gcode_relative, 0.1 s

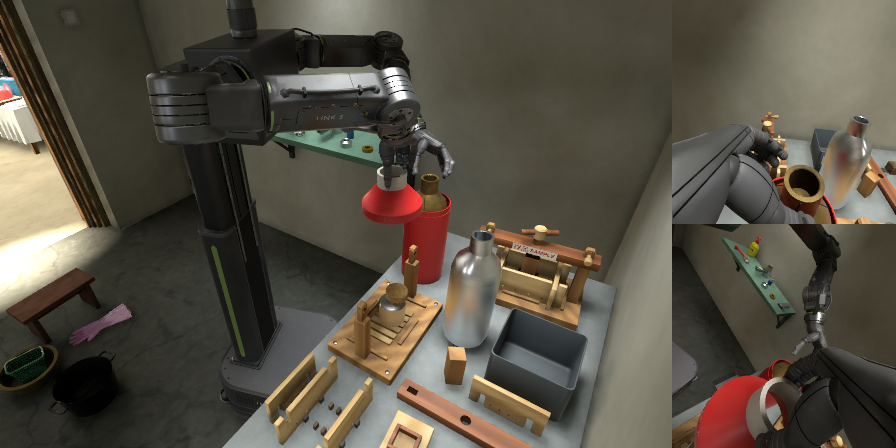R 450 -241 413, 0 0 -100, -1 100 0, 51, tips 13 8 105, 17 71 105, 3 72 105, -10 66 102, -24 68 92. L 516 -15 313, 2 -72 -69, -100 -3 0, 60, tips 13 -3 105, 18 -76 105, 3 -76 105, -11 -76 102, -23 -77 91. Base. Camera 553 -933 769, -25 79 -56, 96 27 -5

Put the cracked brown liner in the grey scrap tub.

T1 G91 G1 X0.0 Y0.0 Z0.0 A0.0 B0.0 C0.0 S36.3
T2 G91 G1 X0.1 Y-3.5 Z-3.2 A0.0 B0.0 C0.0 S51.3
T2 M100 (thumb) 0.0 -1.0 0.0
T2 M100 (index) 0.0 1.5 0.0
T2 M100 (middle) 0.0 1.2 0.0
T2 M100 (ring) 0.0 1.2 0.0
T2 M100 (little) 0.0 1.3 -0.4
